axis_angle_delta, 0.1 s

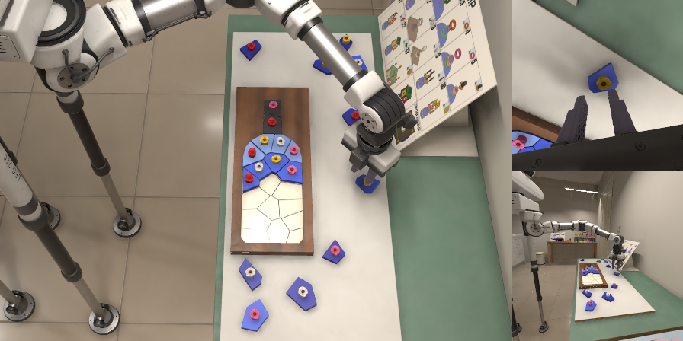R 824 -23 65, -1 0 -100, 76 -65 -1, 28. Base. Camera 680 -727 1246, -6 50 -86, 99 11 0

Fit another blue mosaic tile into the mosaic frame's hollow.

position: 1.5 0.1 -1.2; rotation: 0.04 -0.28 -0.96 1.7
base: 0.0 0.0 0.0
